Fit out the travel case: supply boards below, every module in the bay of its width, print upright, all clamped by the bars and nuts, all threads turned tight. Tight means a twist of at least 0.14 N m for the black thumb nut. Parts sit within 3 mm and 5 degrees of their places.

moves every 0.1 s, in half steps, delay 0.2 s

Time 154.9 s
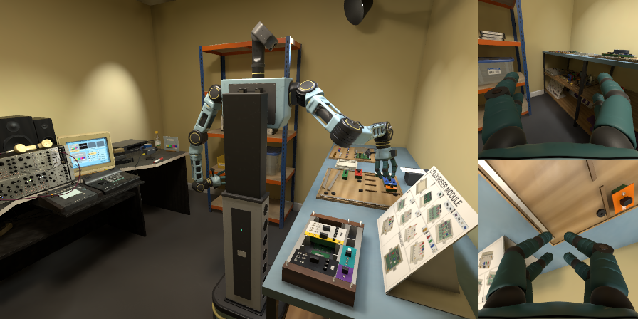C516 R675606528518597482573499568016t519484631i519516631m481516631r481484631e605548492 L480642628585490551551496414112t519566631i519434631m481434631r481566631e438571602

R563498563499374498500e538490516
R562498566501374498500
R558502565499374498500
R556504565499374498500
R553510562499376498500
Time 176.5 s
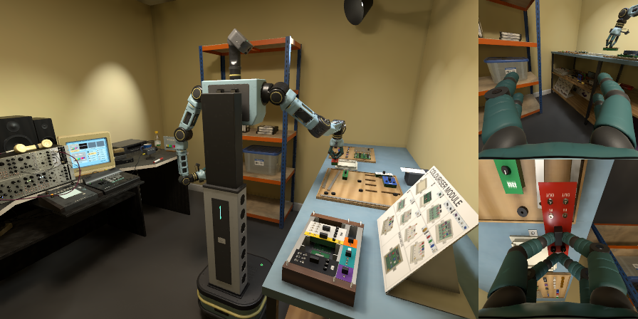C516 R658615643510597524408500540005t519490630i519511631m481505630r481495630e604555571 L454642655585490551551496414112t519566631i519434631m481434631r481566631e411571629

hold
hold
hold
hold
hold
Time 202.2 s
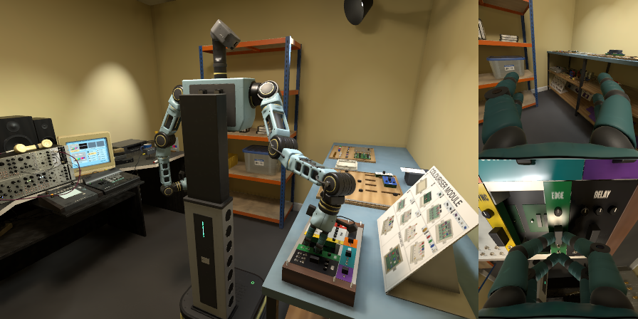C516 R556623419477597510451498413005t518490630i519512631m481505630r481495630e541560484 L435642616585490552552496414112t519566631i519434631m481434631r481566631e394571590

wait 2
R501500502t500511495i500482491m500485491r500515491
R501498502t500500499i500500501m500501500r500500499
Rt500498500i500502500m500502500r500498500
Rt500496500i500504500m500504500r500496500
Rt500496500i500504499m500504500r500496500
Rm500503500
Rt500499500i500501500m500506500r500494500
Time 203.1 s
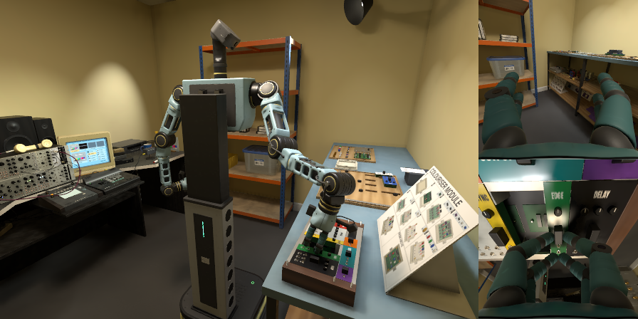C516 R556623419477597510451498413015t518485630i519516631m481510630r481491630e541560484 L436642616585490552552496414112t519566631i519434631m481434631r481566631e394571590

Rm500506501r500494501
R499490502t500499501e487498497
R499474502r500497501e478498494
R499460502e473496491
R499452502m500501500e472492489
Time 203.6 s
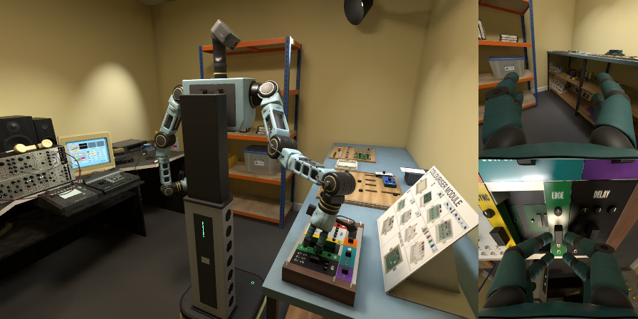C516 R556621419477597510451498413017t518484631i519516631m481515631r481485631e539560484 L436642616585490552552496414112t519566631i519434631m481434631r481566631e394571590

R501460504r500499500e478492489
Rm500501500
R501490504
hold
R501498502
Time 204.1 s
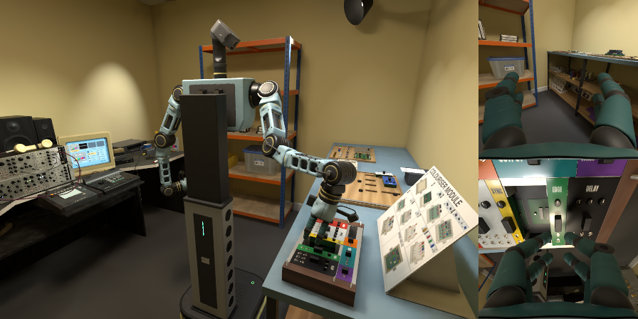C516 R556614419477597510451498413017t518483631i519516631m481516631r481484631e535559482 L436642616585490552552496414112t519566631i519434631m481434631r481566631e393571590

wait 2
B504499500
B512496500
B522493500
B531490500
B539487500
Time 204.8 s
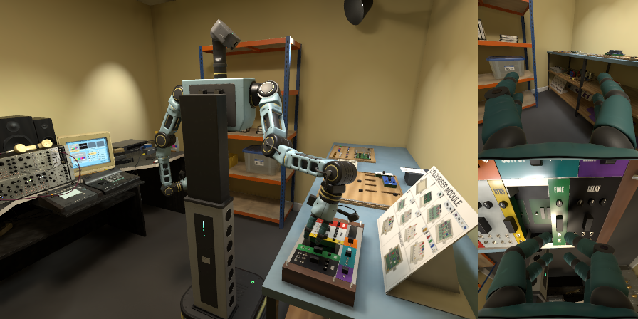C516 R558614421478597511451498413017t518483631i519516631m481517631r481484631e538559486 L437642617585490552552496414112t519566631i519434631m481434631r481566631e397571593

B546485500
B552483500
B558482500
B562480500
B566479501
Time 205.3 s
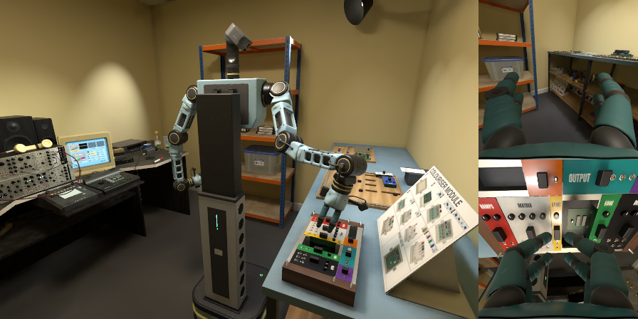C516 R575614439477597510451498413017t518483631i519516631m481517631r481484631e556559505 L455642636585490552552496414112t519566631i519434631m481434631r481566631e415571612

B568478501
B568478500
B567479500
B566479500
B563480500
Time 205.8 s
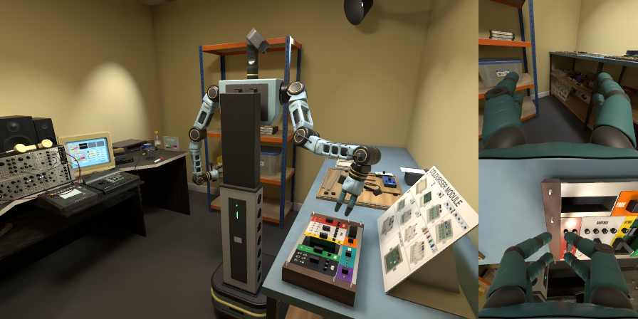C516 R603614469477597510451498413017t518483631i519516631m481517631r481484631e582559532 L483642665585490552552496414112t519566631i519434631m481434631r481566631e440571639

B558481500
B552483500
B546485500
B539488500
B531490500
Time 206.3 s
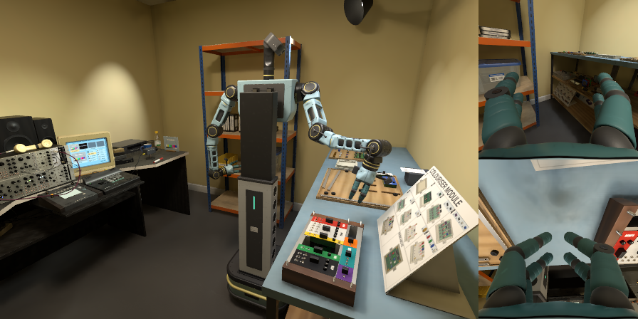C516 R625614492477597510451497413017t518483631i519516631m481517631r481484631e603559554 L504642688585491552552496414112t519566631i519434631m481434631r481566631e462571662

B523493500
B514496500
hold
hold
hold
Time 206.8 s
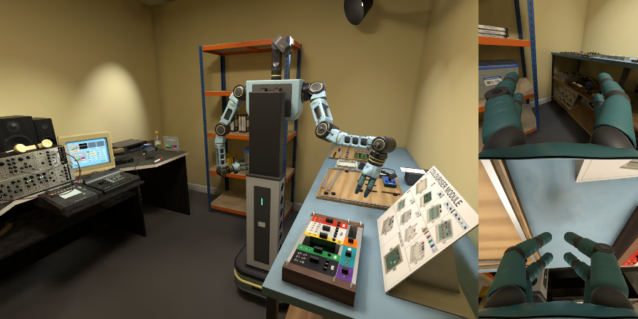C516 R633614500477597510451497413017t518483631i519516631m481517631r481484631e611559563 L512642696585491552552496414112t519566631i519434631m481434631r481566631e469571670

hold
hold
hold
R517500522500482500500
R532502541500460500500
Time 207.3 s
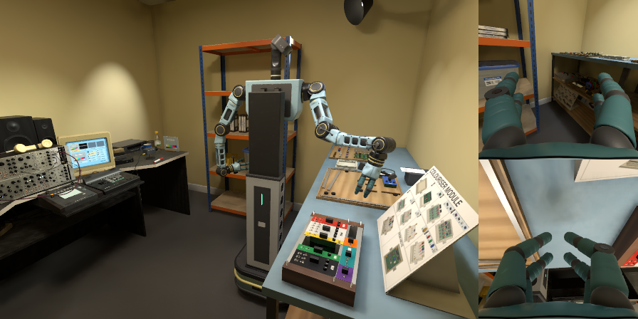C516 R632614500477597510451498413017t518483631i519516631m481517631r481484631e611559563 L511642696585490552552496414112t519566631i519434631m481434631r481566631e469571670

R554504570500434500500
R573504592502416501500
R588504609502406501500
R596506617504404501500
R601506620504408501500
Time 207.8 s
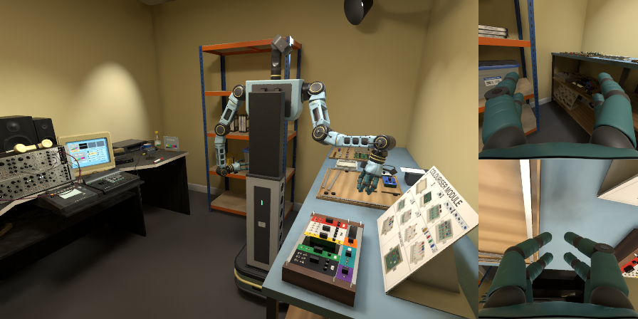C516 R643615513474597499495497400017t518483631i519516631m481517631r481484631e607567571 L511642696585490552552496415112t519566631i519434631m481434631r481566631e469571670

R604508621504412501500
R604508623502418501500
R605506625502424499500
R605506627502430499500
R605506627502436499500
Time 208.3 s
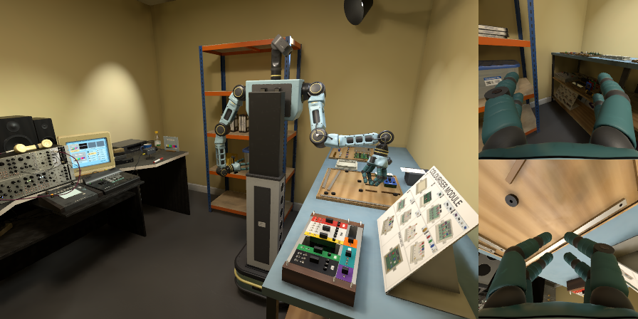C516 R663616536478596485551499414017t518483631i519516631m481517631r481484631e608571578 L511642696585490552552496414112t519566631i519434631m481434631r481566631e469571670

R605506627502442501500
R605506627502448501500
R605506627502456499500
R603506627502462499500
R603506627502468499500
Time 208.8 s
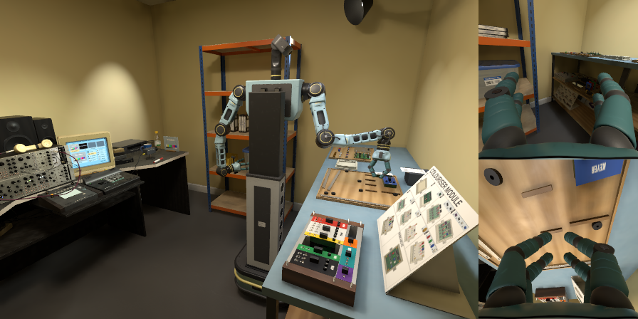C516 R685618562485596478583500444017t518483631i519516631m481517631r481484631e620573583 L511642696585490552552496414112t519566631i519434631m481434631r481566631e469571670

R602504630502472499500
R598504624501480498500
R592502618501486498500
R576502597501492498500
R557500573
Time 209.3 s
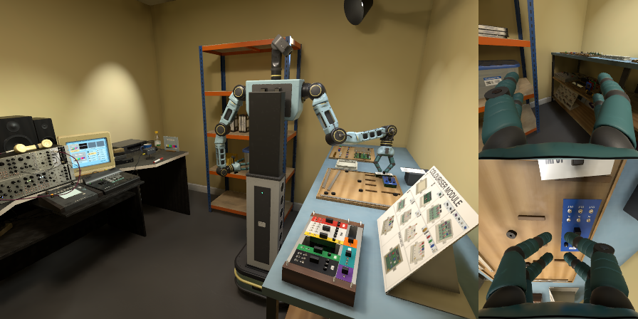C516 R707619589489596475593501463017t518483631i519516631m481517631r481484631e639571594 L511642696585490552552496414112t519566631i519434631m481434631r481566631e469571670

R532500543
hold
hold
hold
hold
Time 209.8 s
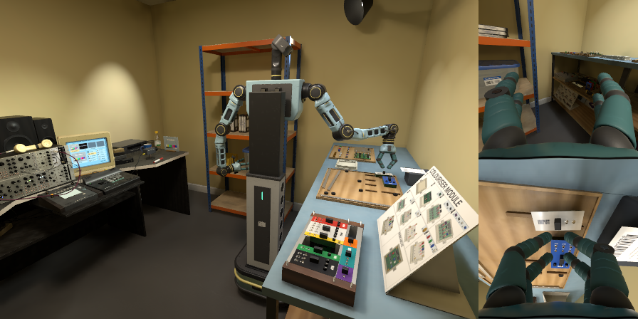C516 R717620601491596475594500466017t518483631i519516631m481517631r481484631e647568601 L511642696585490552552496414112t519566631i519434631m481434631r481566631e469571670

R500500500
hold
hold
hold
R498498499
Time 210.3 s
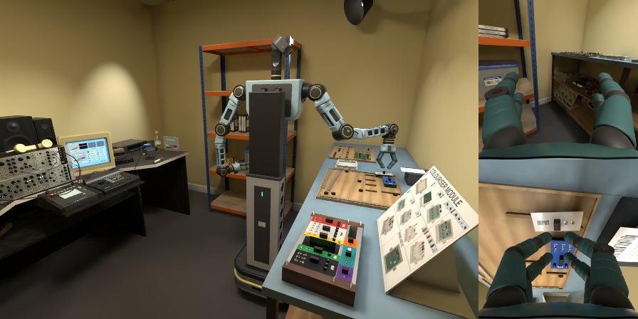C516 R717620601491597476594500466017t518483631i519516631m481517631r481484631e647568601 L511642696585490552552496414112t519566631i519434631m481434631r481566631e469571670

R498500499
R496510499
R493522498
R493528498
R496528499
R498526499
R498524501
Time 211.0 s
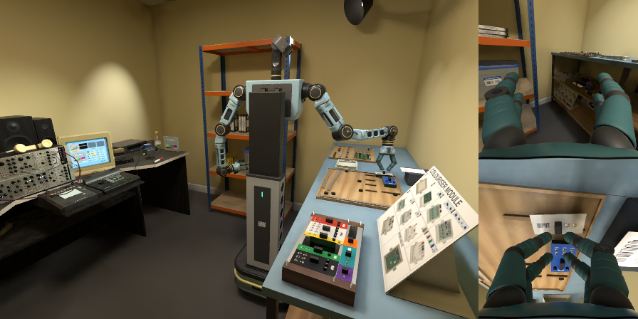C516 R716624601491597476594500465017t518483631i519516631m481517631r481484631e646568601 L511642696585490552552496414112t519566631i519434631m481434631r481566631e469571670

R498516501
R498508501
hold
hold
hold
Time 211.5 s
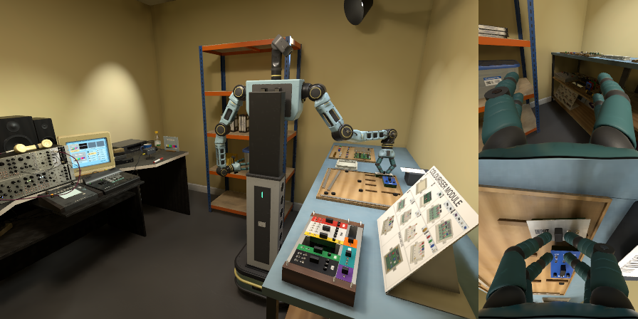C516 R716627601491597476594500466017t518483631i519516631m481517631r481484631e646568602 L511642696585490552552496414112t519566631i519434631m481434631r481566631e469571670

hold
hold
R497500497
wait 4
Rt500505500i500496500m500495500r500504500
hold
Rt500505500i500496500m500495500r500504500
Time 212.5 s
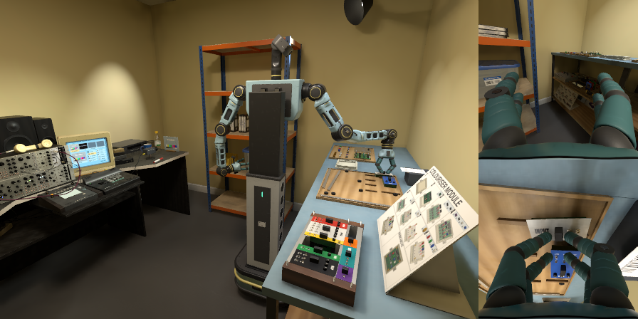C516 R716628601491597476594500466017t518483631i519516631m481516631r481484631e646568601 L511642696585490552552496414112t519566631i519434631m481434631r481566631e469571670

Rt500506500i500501500m500495500r500504500
Rt500501500i500501500m500495500r500504500
Rm500495500r500504500
Rm500495500r500504500
Rm500496500r500504500
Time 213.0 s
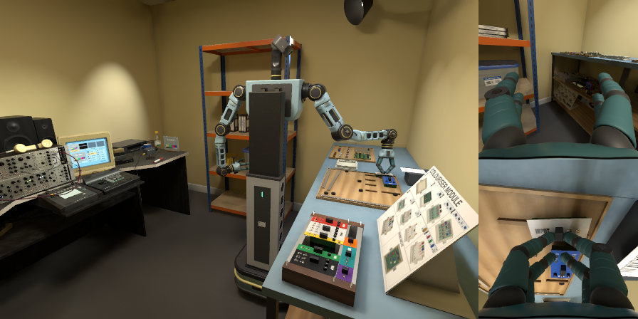C516 R716628601491597476594500466011t518489632i519516631m481508631r481490631e646568601 L511642696585490552552496414112t519566631i519434631m481434631r481566631e469571670

Rr500504500
Rt500506498i500493498m500493497r500506498
Rt500514494i500480491m500481489r500518490
Rt500521488i500469482m500471479r500528480
R498484499t500522487i500467480m500469477r500530478
R498460499t500521488r500530479
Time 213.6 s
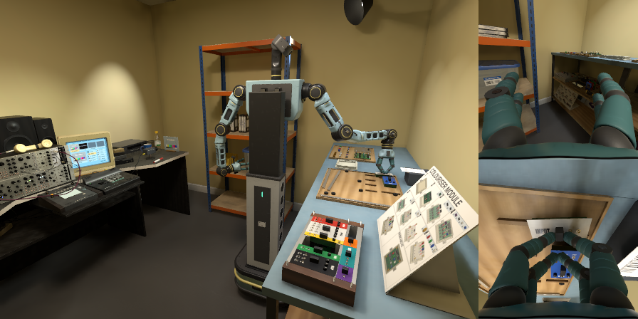C516 R716628601491597476594500466007t518491631i519514631m481504631r481494631e646568601 L511642696585490552552496414112t519566631i519434631m481434631r481566631e469571670

R489438484m500470478
R474428459
R453438426
R432456396
R416476374499502502500
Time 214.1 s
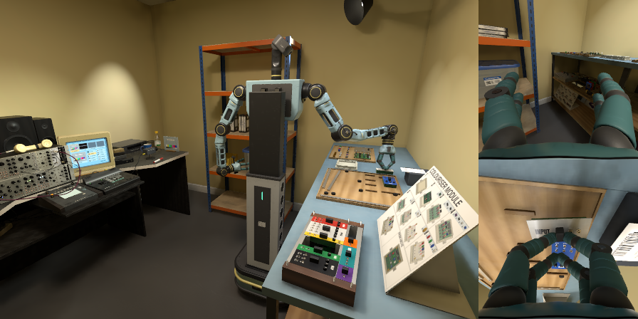C516 R713617595492597476594500466005t518492630i519513631m481504630r481494630e642569596 L511642696585491552552496414112t519566631i519434631m481434631r481566631e469571670

R409486365499508502500
R404490362499514502500e414504434
R401492365498522501500e414498443
R398492368498528501500
R394492371498536501500
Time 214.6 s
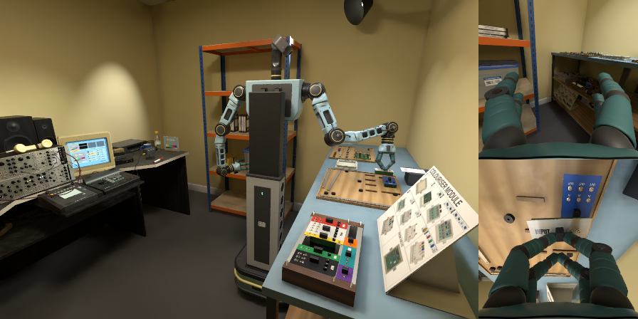C516 R696613571490597477592500461005t518492630i519513631m481504630r481494630e624572583 L511642696585490552552496414112t519566631i519434631m481434631r481566631e469571670

R393492374498542501500
R391492374498548501500
R388492379498554501500
R387492382498560501500
R385492384497564503500
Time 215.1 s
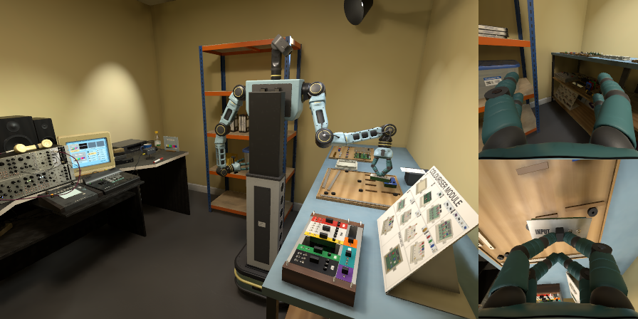C516 R674612544485597480578499437005t518492630i519513631m481504630r481494630e609570577 L511642696585490552552496414112t519566631i519434631m481434631r481566631e469571670

R384492387497570503500
R383494389496574501500
R383494391498580501500
R384494393498584501500
R384492395496588501500
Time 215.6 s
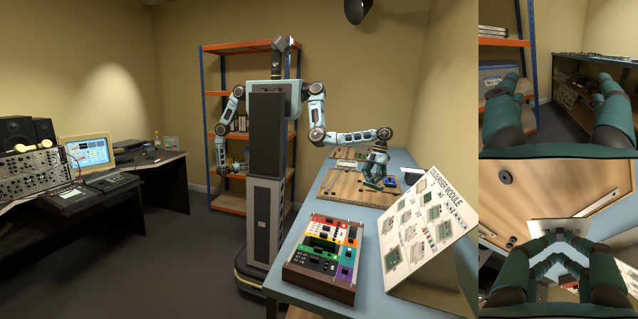C516 R647610517476597491533499405005t518492630i519513631m481504630r481494630e603567572 L511642696585490552552496414112t519566631i519434631m481434631r481566631e469571670

R388492400496588501500t500520489i500467479
R391492405496590501500
R405494418496580501500e501442442
R424494436496566501500e500444448
R449494456497546503500e500454463
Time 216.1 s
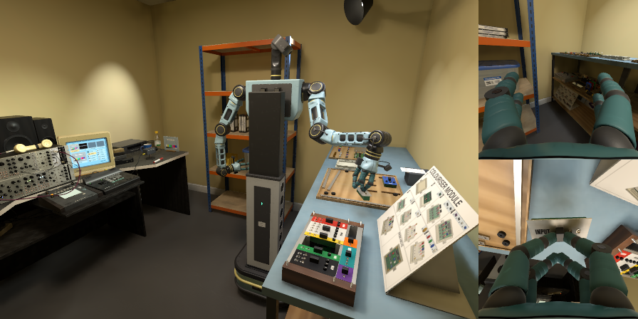C516 R625609498475597505475499403005t518492630i519513630m481504630r481494630e604558562 L511642696585490552552496414112t519566631i519434631m481434631r481566631e469571670

R473496478
hold
R498498501498502501500
R501498502
hold
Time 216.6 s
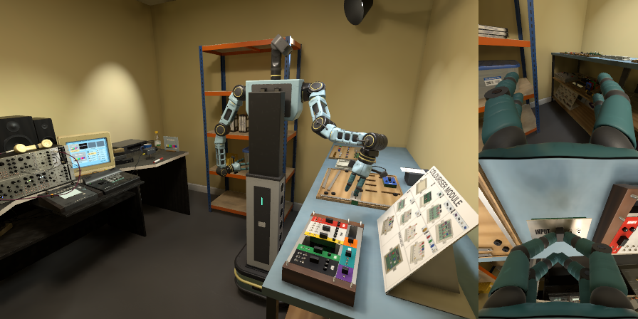C516 R616609491476596511451498413005t518492630i519513630m481504630r481494630e604552557 L511642696585490552552496414112t519566631i519434631m481434631r481566631e469571670

hold
hold
R501500504
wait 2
R501498504
hold
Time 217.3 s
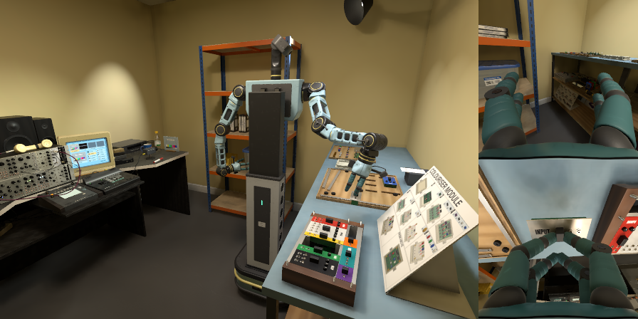C516 R616609491476596510451497413005t518492630i519513630m481504630r481494630e604552557 L511642696585490552552496414112t519566631i519434631m481434631r481566631e469571670

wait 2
B497500500
B489500500
B478499500
Rt500519490i500466479 B466499500
B457499500
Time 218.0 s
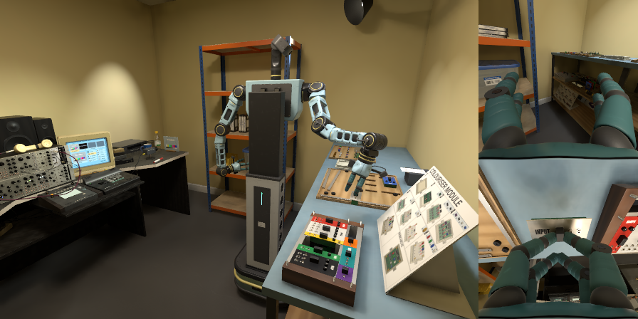C516 R616608489475596510451497413005t518492630i519513630m481504630r481494630e602553553 L510642694585491552552496414112t519566631i519434631m481434631r481566631e467571666

B450499499
B446498499
B445498500
B448499500
B453499500
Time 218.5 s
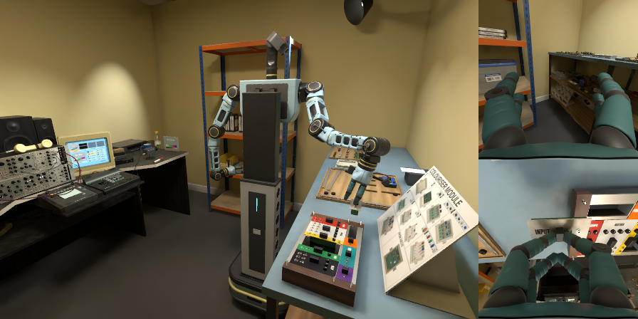C516 R604609463476596511451497413005t518492630i519513630m481504630r481494630e591553529 L499642668585490552552496414112t519566631i519434631m481434631r481566631e457571642

B461499500
B471499500
B482500499
hold
hold
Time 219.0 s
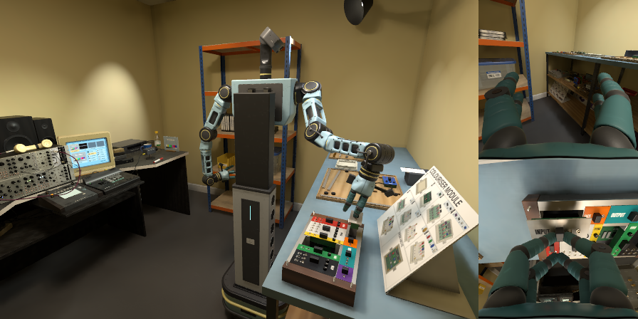C516 R596609446476596511451497413005t518492630i519513630m481504630r481494630e583553513 L491642651585490552552497414112t519566631i519434631m481434631r481566631e449571626

hold
hold
hold
hold
hold
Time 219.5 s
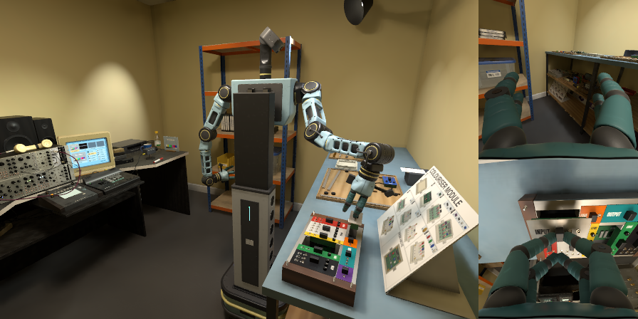C516 R596608447476596510451497413005t518492630i519513630m481504630r481494630e584553512 L491642652585490552551496414112t519566631i519434631m481434631r481566631e449571625

hold
hold
hold
hold
R501512502
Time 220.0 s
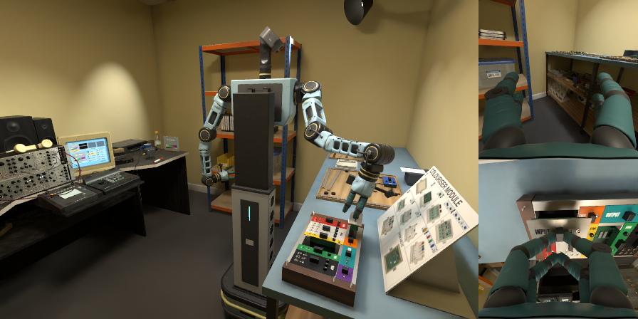C516 R596609446476596511451497413005t518492630i519513630m481504630r481494630e583553512 L491642651585490552551496414112t519566631i519434631m481434631r481566631e449571625

R499526502
R499536502
R499536502
R501524502
hold
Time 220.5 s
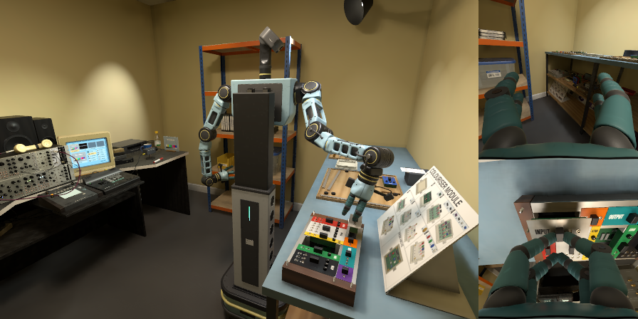C516 R596614446476596511451497413005t518492630i519513630m481504630r481494630e585553512 L491642651585490552551496414112t519566631i519434631m481434631r481566631e449571625

hold
hold
hold
R499500504
R500502508498500499500
R501506510i500466478
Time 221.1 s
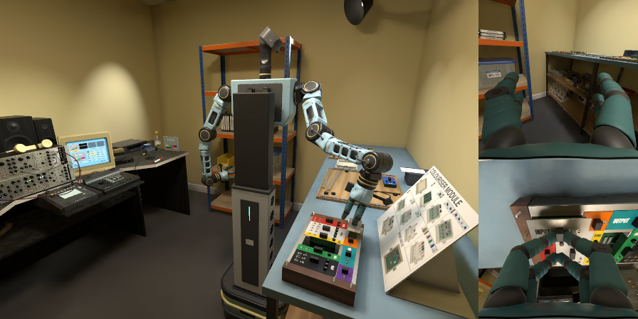C516 R596616446476596511451497413005t518492630i519513630m481504630r481494630e585553512 L491642651585490552551496414112t519566631i519434631m481434631r481566631e449571625

R502508508
R501512504498500501500
R501512502
R501512502
R501512502
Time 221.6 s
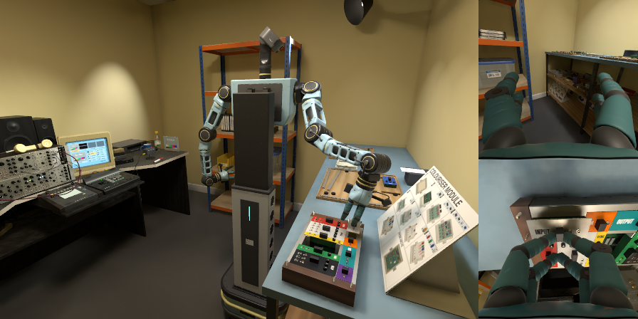C516 R596618447476597509451496413005t518492630i519513630m481504630r481494630e584555514 L491642651585490552551496414112t519566631i519434631m481434631r481566631e449571625

R501512502
R501512502
R501512502
R501512502
R501510502
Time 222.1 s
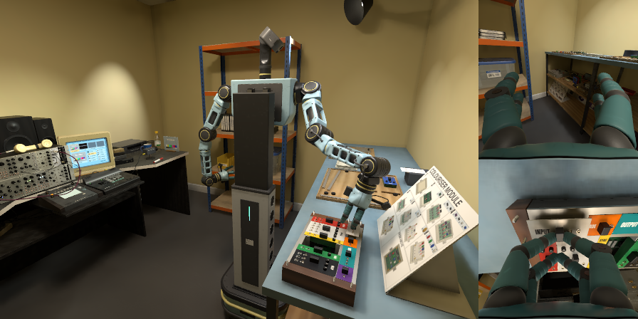C516 R596621447476597509451496413005t518492630i519513630m481504630r481494630e585555514 L491642651585490552551496414112t519566631i519434631m481434631r481566631e449571625

R501508502
R501508502
R502506501
R502504501
hold
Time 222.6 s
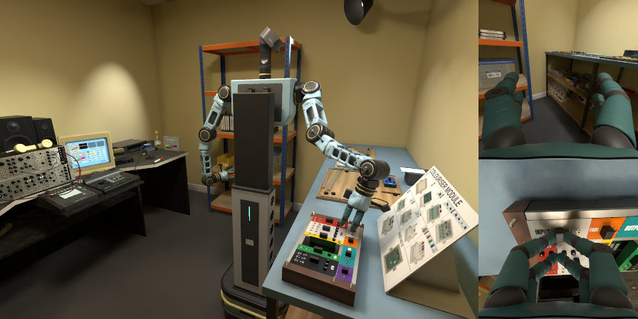C516 R596623447476597509451496413005t518492630i519513630m481504630r481494630e586555514 L491642651585490552551496414112t519566631i519434631m481434631r481566631e449571625

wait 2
R501500502t500510496i500481491m500483491r500516491
R499498502t501500500i500501500m500499500r500499500
Rt500498500i500502500m500502500r500498500
Rt500496500i500504500m500504500r500496500
Rt500494500i500505500m500510500r500493500
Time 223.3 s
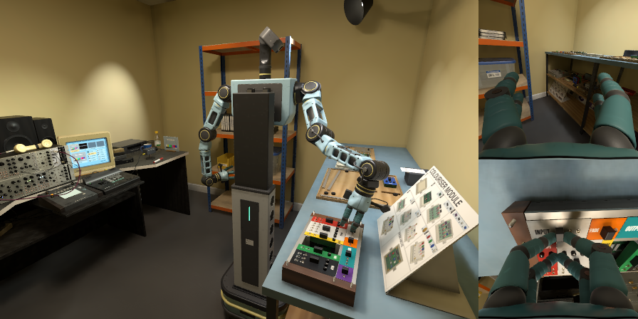C516 R596623447476597509451496413008t518490631i519515631m481505631r481492631e586555514 L491642651585490552551496414112t519566631i519434631m481434631r481566631e449571625

Rt500493500i500506500r500493500
Rt500496500i500502500m500508500
Ri500497500
R501486504r500498500
R504466507500496500500
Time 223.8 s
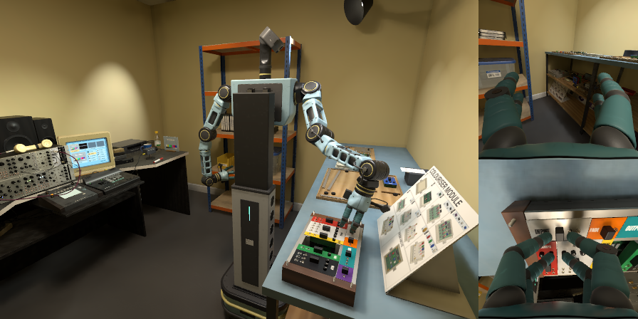C516 R595623447476597509451496413020t518483631i519520631m481515631r481485631e586555514 L491642651585490552551496414112t519566631i519434631m481434631r481566631e449571625

R515450523500476500500
R535448552500444500500
R556460582500412500500
R572472604502392501500
R583484614502382501500
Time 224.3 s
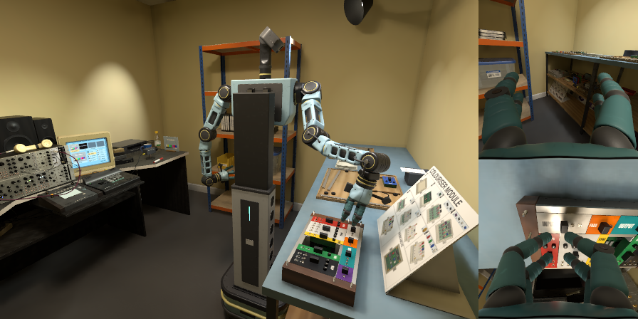C516 R600614453475597501475495403017t518483631i519516631m481516631r481483631e578561520 L491642651585490552551496414112t519566631i519434631m481434631r481566631e449571625

R590492614504378501500
R594496613504376501500
R598498614505376503500
R602498615505376503500
R607498616504376501500
